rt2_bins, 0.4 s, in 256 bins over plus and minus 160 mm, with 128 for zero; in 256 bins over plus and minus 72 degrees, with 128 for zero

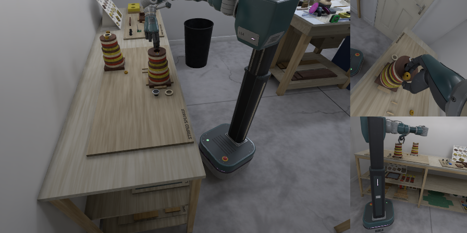R 435 -332 1100, 0 -1 -100, 40 92 -1, 32, tips 15 23 124, 24 71 126, 6 70 125, -10 41 66, -21 39 60. Base. Camera 891 630 1584, -36 -60 -71, -85 52 -1

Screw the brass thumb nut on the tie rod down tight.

0 128 129 127 129 129 209 186 128 132 128 127 123 128 128 124 128 128 128 128 128 128 128 128 128 128
